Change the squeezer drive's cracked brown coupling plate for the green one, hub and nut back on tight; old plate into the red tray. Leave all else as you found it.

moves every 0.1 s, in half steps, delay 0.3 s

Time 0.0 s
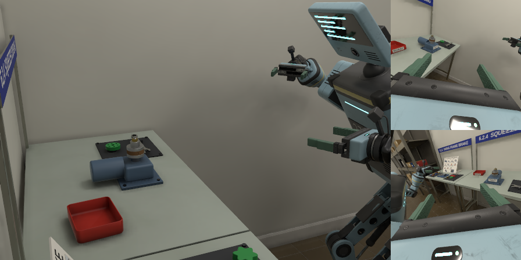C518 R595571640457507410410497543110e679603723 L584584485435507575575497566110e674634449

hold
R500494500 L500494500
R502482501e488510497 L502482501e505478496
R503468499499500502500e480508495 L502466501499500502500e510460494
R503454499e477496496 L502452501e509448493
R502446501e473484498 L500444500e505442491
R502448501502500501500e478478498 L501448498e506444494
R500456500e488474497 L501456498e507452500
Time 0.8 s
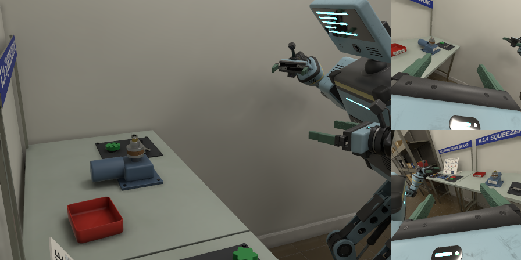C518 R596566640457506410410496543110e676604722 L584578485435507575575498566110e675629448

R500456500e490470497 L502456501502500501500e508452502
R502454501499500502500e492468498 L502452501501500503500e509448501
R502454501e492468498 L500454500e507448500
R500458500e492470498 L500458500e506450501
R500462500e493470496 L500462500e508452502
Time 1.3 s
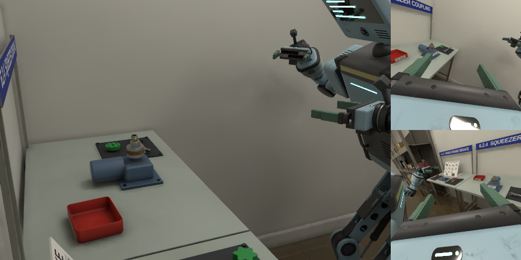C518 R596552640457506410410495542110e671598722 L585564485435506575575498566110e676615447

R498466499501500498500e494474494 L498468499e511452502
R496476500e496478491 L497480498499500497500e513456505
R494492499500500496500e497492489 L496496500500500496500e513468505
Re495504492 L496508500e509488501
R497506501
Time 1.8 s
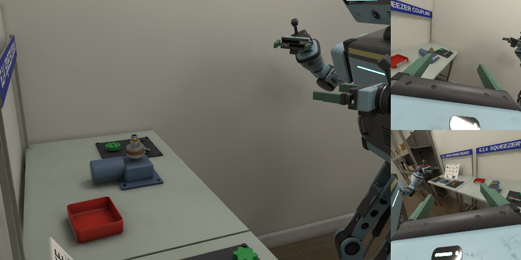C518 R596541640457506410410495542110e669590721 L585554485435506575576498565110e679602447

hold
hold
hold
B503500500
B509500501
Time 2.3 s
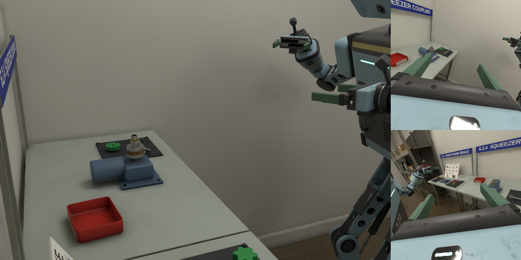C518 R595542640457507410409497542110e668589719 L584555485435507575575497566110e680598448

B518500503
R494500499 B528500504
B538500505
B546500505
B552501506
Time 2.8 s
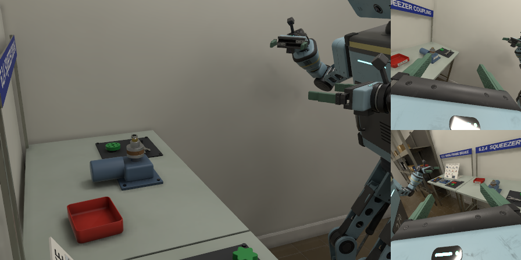C518 R591541639458507410409497542110e664589719 L580554484434507575575497566110e677598447

B558501508
B563501509
B567500509
B569500508
B570501509
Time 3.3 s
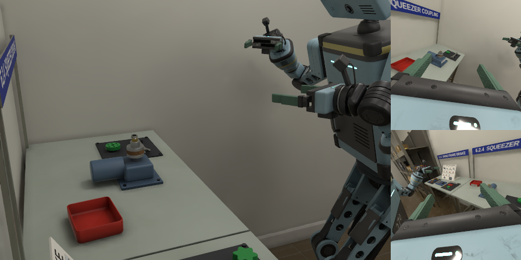C518 R562541633460507409408497540110e636589715 L555554478433507573573497568110e655598444

B570501509
B568501509
B565500508
B562500508
B557500507
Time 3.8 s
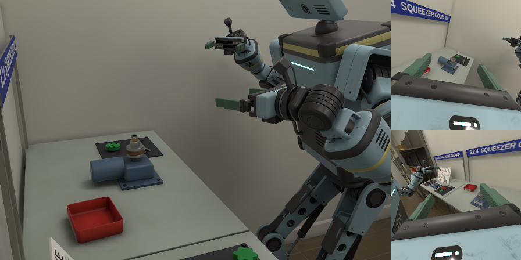C518 R523542623463507407407497537110e595589708 L521554468430507571571497570110e623598438

B551501507
B544501506
B535500505
B526500503
B517500502
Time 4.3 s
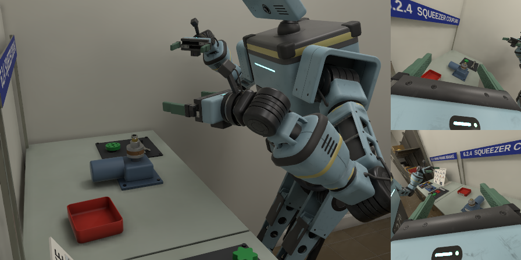C518 R491542615466507406406497534110e560589701 L494554460428507569569497572110e596598432

B508500501
hold
hold
hold
hold
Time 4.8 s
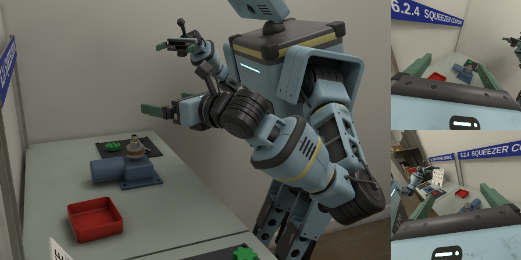C518 R480542611467507406406497533110e546589698 L484554457428507569569497573110e585598429

hold
hold
hold
hold
hold
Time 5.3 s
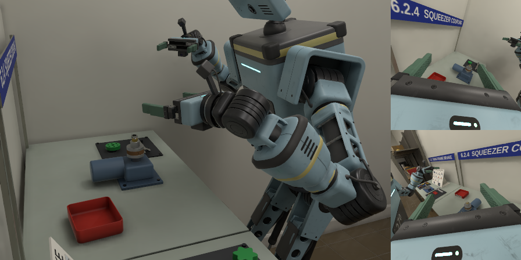C518 R481541612467507406406497533110e546589698 L485554457428507569569497573110e585598429

R496504500501500498500
R494508499500500496500e495504497
R489512498501500491500e490508494
R485516498502500489500e485508494
R481522496504500486500e482506494
R478528494505502484500e480510491
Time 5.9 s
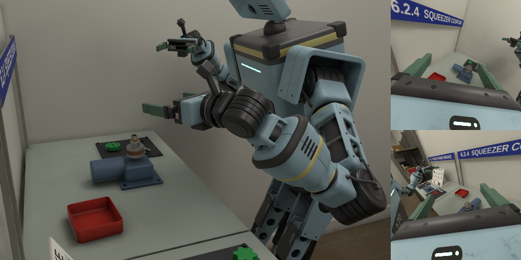C518 R480542612467508406406498533110e545589698 L485554457428507569569497573110e585598429

R476530493506502482500e477510488
R473536491506502478500e472510488
R469542489507502476500e470510487
R467546485508504475500e467508485
R466548482511504474500e464506483
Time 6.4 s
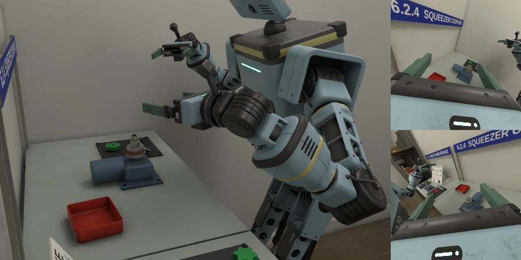C518 R475549610467515407407510534110e540592696 L485554457428507569569497573110e585597429

R465552481513504470500e460506481
R466554480516506470500e457502479
R464560479517506471500e456500481
R464560479520508470500e454498480
R465560477523510469500e452494479
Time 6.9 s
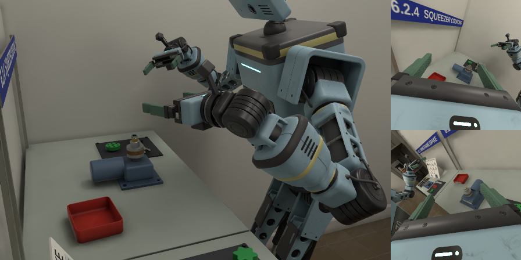C518 R466561607470530409412530538110e531594692 L485554457428507569569497573110e585597429

R466558480523512472500e453490477
R466562482525514473500e455488478
R467560485529516475500e453484477
R468554491530518476500e453480477
R468552495531520479500e456478476
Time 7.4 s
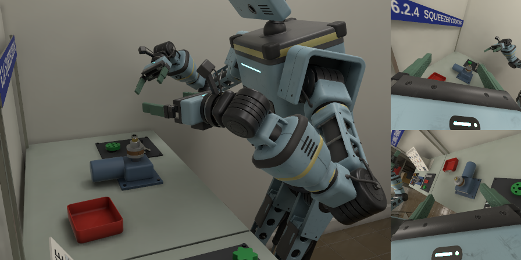C518 R457577601475553419427544552110e518593686 L485554457428507569569497573110e585597429

R469548501531522483500e459476478
R469542505531524486500e463474480
R471538510532524489500e463472480
R470532515530524492500e467472481
R471528518529524494500e471474483
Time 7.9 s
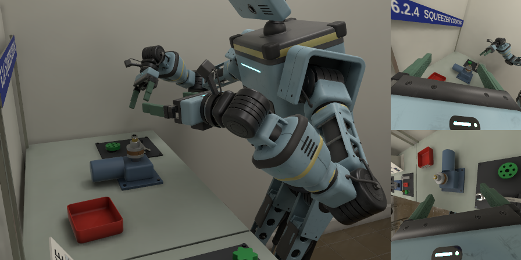C518 R448592599477577441447541574110e506588680 L485554457428507569569497573110e585597429

R472520520527524497500e472472484
R475516522526522499500e476474486
R477510523523520500500e479474488
R478506522521520501500e483476490
R482504519517518503500e487480490
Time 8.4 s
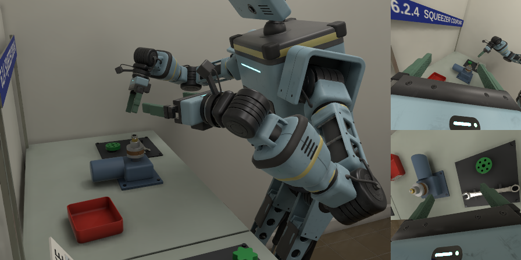C518 R440600603474592470469521593110e498581675 L485554457428507569569497573110e585598429

R485502517514514504500e491484492
R487500513511510502500e491486495
R492502509507508500500
R496500507504504500500
R498498503502502501500
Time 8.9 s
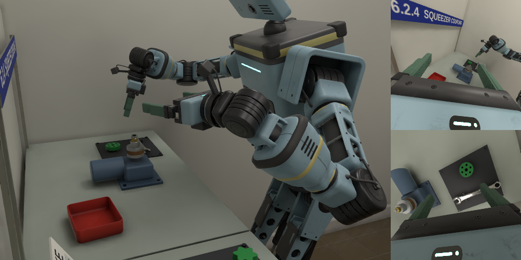C518 R435602609469595492486504599110e494575673 L485554457428507569569497573110e585597429

hold
hold
hold
L499502502
L495504504502502497500
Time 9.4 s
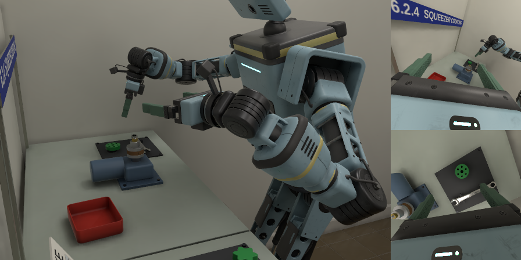C518 R434602610469595497490500599110e493574672 L485554457428507569569497573110e585598429

L489510510503502495500e487504502
L484514516505504491500e480510507
L479518525509506489500e474512508
L474520531508506486500e467510508
L469528540507508483500e462512510
L466528550508510482500e454510510
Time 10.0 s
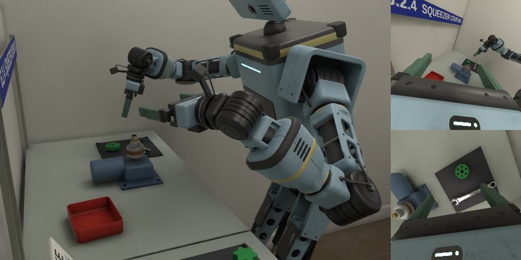C518 R434602610469595497490500599110e493574672 L483556460430508571570491571110e583598430

L463530559509512477500e448508513
L458536571507514472500e438508519
L458542582505514468500e430508524
L456550597500516465500e422508530
L459550608495516462500e414504535
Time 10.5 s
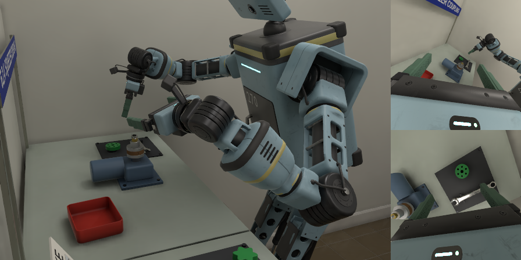C518 R434602610469595497490500599110e493574672 L474564473439514578573473563110e571601433

L464548616490516462500e411496540
L468548621484514460500e411488545
L473542624478512462500e409478548
L480538621472508465500e410470549
R500502500 L488538614467504469500e414466551
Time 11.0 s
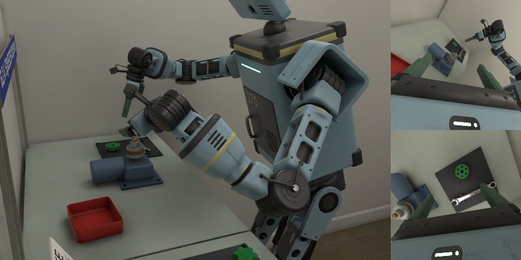C518 R434602610469595497490500599110e493574672 L464577501459536584568451554110e550602442

L494532605461502475500
L495530595459498478500
L496524581458494485500
L499522569458492489500e442446552
L498518555459490494500e449444547
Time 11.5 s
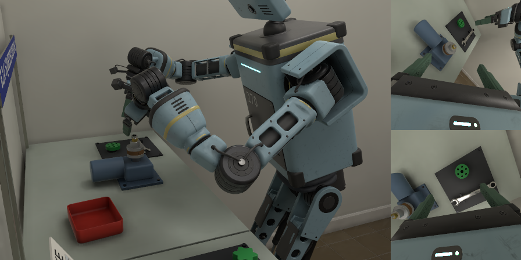C518 R434602610469595497490500599110e493574672 L460587532478568570557450566110e526594456

L497514545461488500500e457448545
L496510535465486505500e466454542
L495504527468486507500e472456539
L496502519473488507500e478462533
L495502513477490507500e482468527
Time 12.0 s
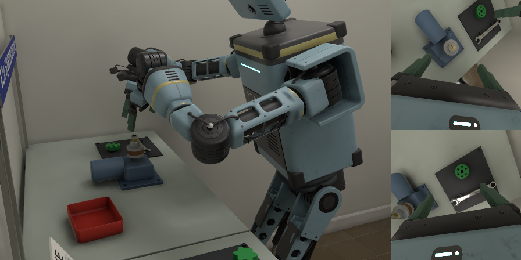C518 R434602610469595497490500599110e493574672 L460592548478590538547476585110e511580470

L495500509483492506500e488476521
L497498505490494506500e492484514
L499498502494496503500
hold
hold
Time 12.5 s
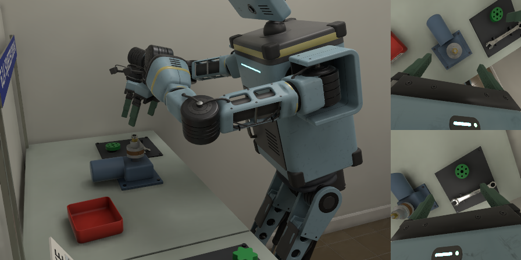C518 R434602610469595497490500599110e493574672 L458592552469594515539498592110e506571479

hold
L499502502500504500460
L494508503492522498460
L488514505483542497460
L483520506477564496460
L480526507472580493460
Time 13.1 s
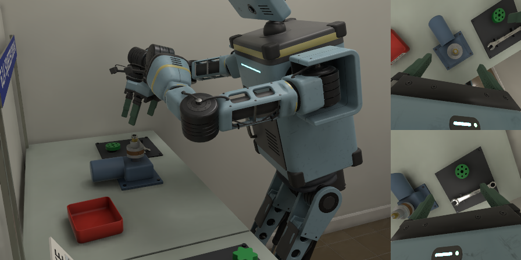C518 R434602610469595497490500599110e493574672 L458593552468594513539500592103e505569480

L480526507473586491466
L483526506476588490500
L488526505479590488500
L494526503482590487500
L497524501484590488500
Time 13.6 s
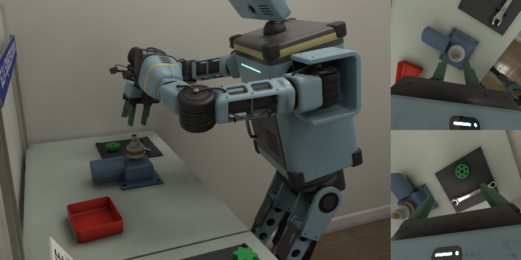C518 R434602610469595497490500599110e493574672 L454598554480598508584513553031e503564485

L499524502487590487500
L500522500490590489500
L500520500495590492500
L500518500498590496500
L500518500500588500500
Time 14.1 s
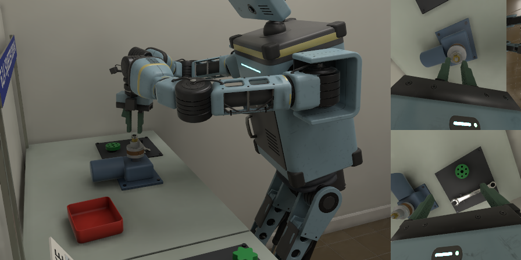C518 R434602610469595497490500599110e493574672 L452605555496600502596505472026e502561494

L498518499500572500500
L498516499500552500500
L500510500500528500500
hold
hold
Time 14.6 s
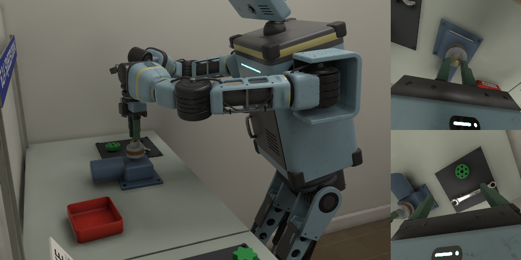C518 R434602610469595497490500599110e493574672 L452610555500600500548500412026e501561495

hold
hold
L500500500500500500474
hold
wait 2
L499500502500476500500
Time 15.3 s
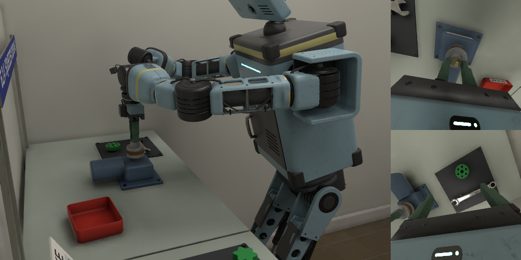C518 R434602610469595497490500599110e493574672 L452612555500600500537500407023e502562495

R500500500 L499500502500434500500e502510501
L499500502500402500500
L499500502500392500500
L499500502502390501500
L499500502502390501500
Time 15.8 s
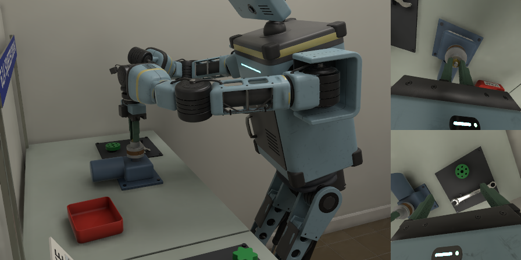C518 R434602610469595497490500599110e493574672 L452612554500600500556500417016e502562496

L499500502500390500500
L499500502500392500500e502514504
L499500502502392501500
L499500502502392501500
L499500502500390500500
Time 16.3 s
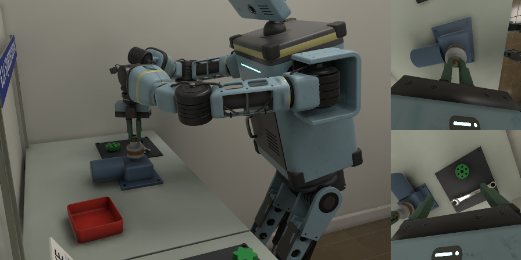C518 R434602610469595497490500599110e493574672 L452611554500600500600500503016e502564496

L499500502500390500500
L499500502502392501500
L499500502502392501500
L499500502502392501500e503518506
L499500502503390499500
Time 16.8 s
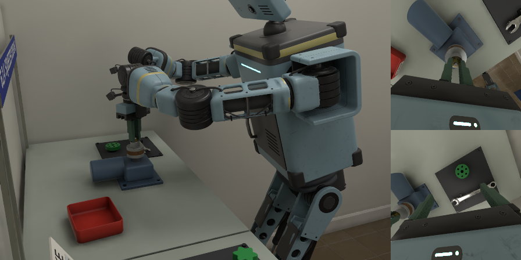C518 R434602610469595497490500599110e493574672 L452611554500600500551500586016e502567497

L499500502503390499500
L500500500500392500500
L500500500500392500500
L500502500500392500500
L500502500500390500500
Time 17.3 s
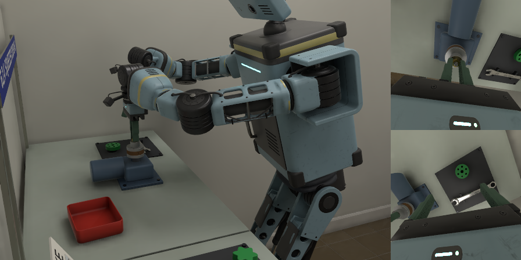C518 R434602610469595497490500599110e493574672 L452611554500600500456500590016e503571498

L500502500501390498500e506522510
L500502500503416499500
L500502500500458500500
L500502500500488500500
hold
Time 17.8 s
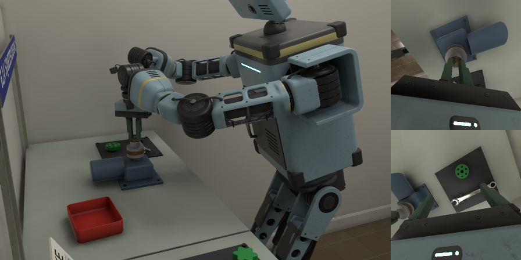C518 R434602610469595497490500599110e493574672 L452611555500600500401500510016e504575500

hold
L500502500500502500510
hold
hold
hold
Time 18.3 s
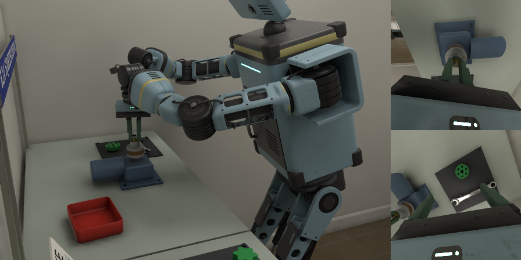C518 R434602610469595497490500599110e493574672 L452611555500600500400500491016e504576501

L500498500500524500500e496482491
L500498500500566500500e492460479
L500500500500598500500
L500502500500608500500
L500500500500608500500
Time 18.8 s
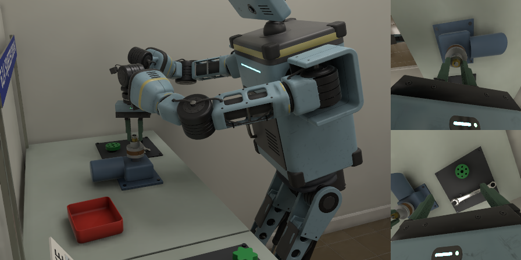C518 R434602610469595497490500599110e493574672 L452611555500600500400500505026e504575500

L500498500500608500500
L500500500500608500500
L500500500502608501500
L500500500502610501500
L500500500499610502500
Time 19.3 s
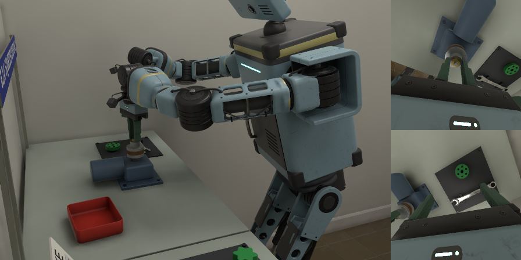C518 R434602610469595497490500599110e493574672 L452611555500600500449500586026e502568497

L500500500499610502500
L500500500500608500500
L500500500500608500500
L500500500500610500500
L500498500500610500500
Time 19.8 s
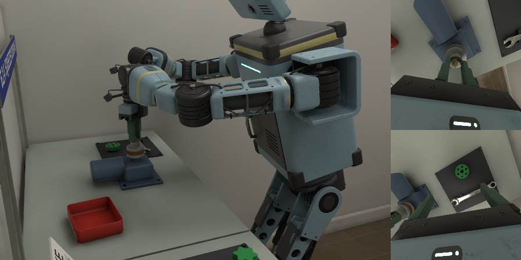C518 R434602610469595497490500599110e493574672 L452611555500600500546500589026e502565496

L498500499499610502500
L500500500500608500500
L500500500500608500500
L500500500500608500500
L500500500500608500500
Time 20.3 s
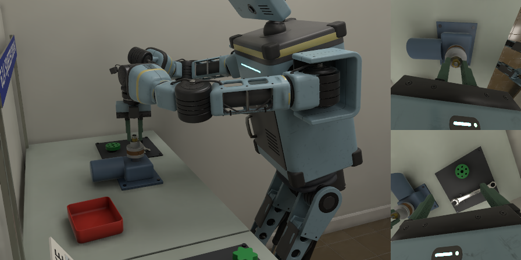C518 R434602610469595497490500599110e493574672 L452611555500600500600500508026e502562495

L500500500500610500500
L500500500500610500500
L500500500500608500500
L500500500500610500500
L500500500499610502500
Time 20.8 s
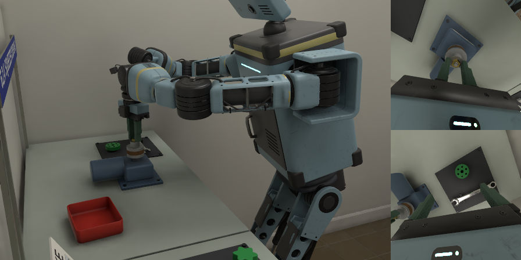C518 R434602610469595497490500599110e493574672 L452612554500600500561500421026e501560495

L500500500499610502500
L500500500500584500500
L500500500500542500500
hold
hold
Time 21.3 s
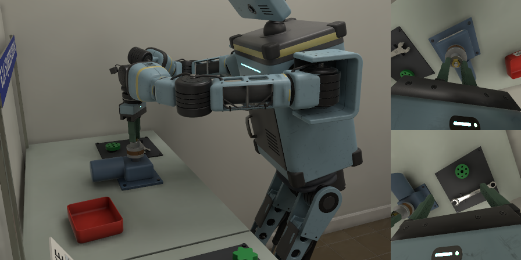C518 R434602610469595497490500599110e493574672 L452612554500600500467500406026e501559495

L500498500500500500486
hold
hold
hold
L499500502500492500500
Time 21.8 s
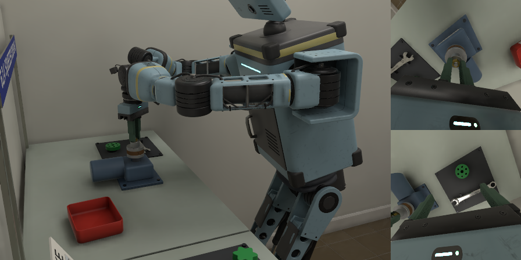C518 R434602610469595497490500599110e493574672 L452611554500600500457500410017e501559495

L499500502501454498495
L499500502501414498500
L500500500500394500500e500512500
L500500500502392501500
L500500500502392501500
L500500500500392500500
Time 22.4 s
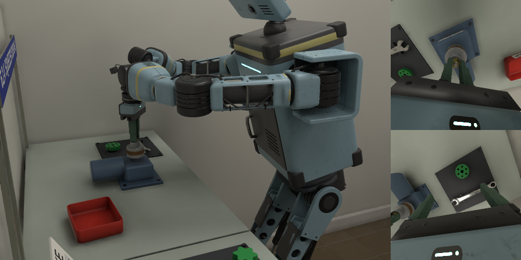C518 R434602610469595497490500599110e493574672 L452611554500600500488500401016e501559495

L499500502501390498500
L500500500501390498500
L500500500500392500500
L500500500500392500500
L500500500500392500500
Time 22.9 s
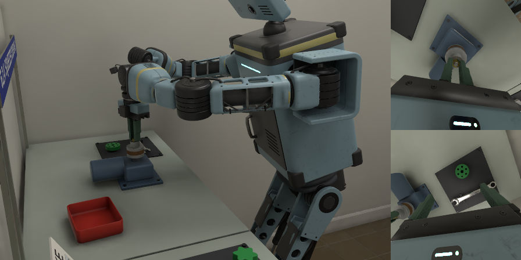C518 R434602610469595497490500599110e493574672 L452611554500600500577500436016e501561495

L500500500500390500500
L500500500500390500500
L500500500500390500500e502514504
L500500500500390500500
L500500500501392498500
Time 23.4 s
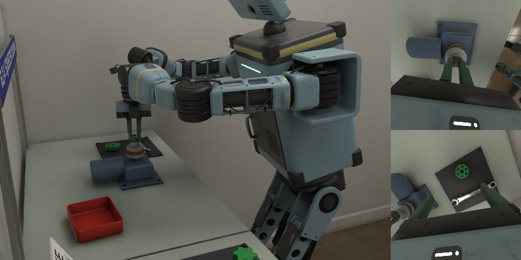C518 R434602610469595497490500599110e493574672 L452611554500600500595500531016e502562495

L500500500503392499500
L500500500500392500500
L500500500500392500500
L500500500500390500500
L500500500500390500500
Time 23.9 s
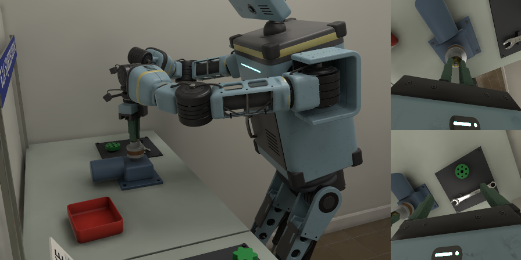C518 R434602610469595497490500599110e493574672 L452611554500600500525500597016e502565496

L500500500501392498500
L500500500501392498500e503516506
L500500500500392500500
L500500500500392500500
L500500500500398500500
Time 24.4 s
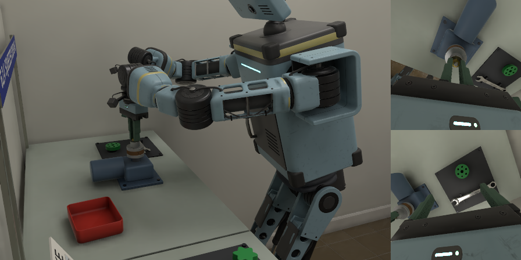C518 R434602610469595497490500599110e493574672 L452611554500600500432500573016e502567497

L500500500500434500500
hold
hold
hold
L500500500500500500510
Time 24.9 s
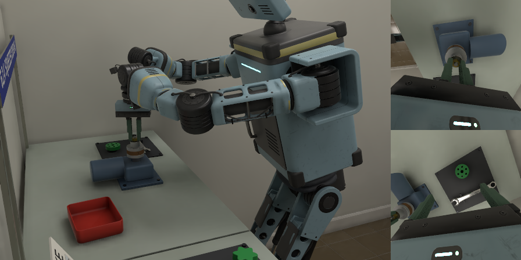C518 R434602610469595497490500599110e493574672 L452611554500600500400500494016e503570498

hold
hold
hold
L500500500500524500500
L500500500500566500500
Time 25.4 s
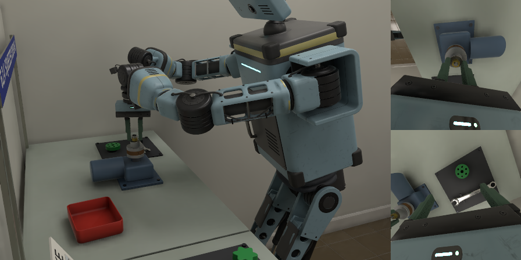C518 R434602610469595497490500599110e493574672 L452611554500600500400500493026e503570498

L500500500500598500500
L500500500500608500500
L500500500500608500500
L500500500500608500500
L500500500500610500500
